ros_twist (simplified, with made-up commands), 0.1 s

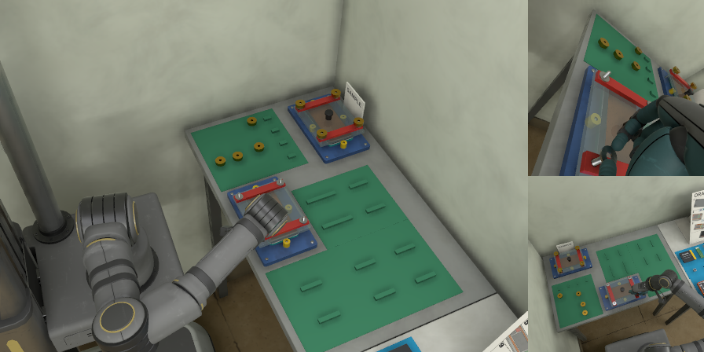R 357 -27 862, 0 0 -100, 38 92 0, 6, tips 15 25 90, 15 50 91, 5 37 54. Base. Camera 89 -765 1923, 23 62 -75, 94 -35 0

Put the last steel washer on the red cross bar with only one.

twist: {linear: {x: -0.003, y: 0.000, z: -0.018}, angular: {x: 0.00, y: 0.00, z: 0.00}}
gripper: {position: 0.000}
thumb: {thumb_x: 0.000, thumb_y: 0.000, thumb_z: 0.000}
index: {index_x: 0.000, index_y: 0.000, index_z: 0.000}
middle: {middle_x: 0.000, middle_y: 0.000, middle_z: 0.000}
cmd_vel: {linear: {x: 0.000, y: 0.000}, angular: {z: 0.00}}
